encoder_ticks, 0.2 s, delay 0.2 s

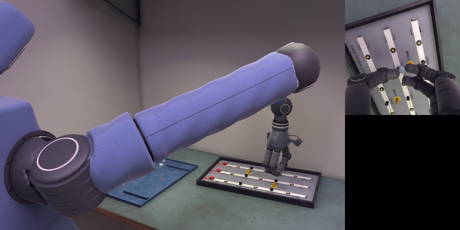R joints 119 44 -135 78 -71 25 -39, 872 -518 58, -1 1 -100, -94 35 1, 7, tips 0 -18 159, 15 14 161, -15 10 159. Torso joints 539. Base. Camera -411 -719 635, 86 44 -26, 44 -90 -3
3398,2544,516,2931,1242,2335,1602,7,0,-18,159,15,14,161,-15,10,159,539,0,0,2048

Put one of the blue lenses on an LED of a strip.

3354,2554,532,2863,1237,2323,1539,0,0,-16,158,15,11,160,-15,11,159,540,0,0,2048
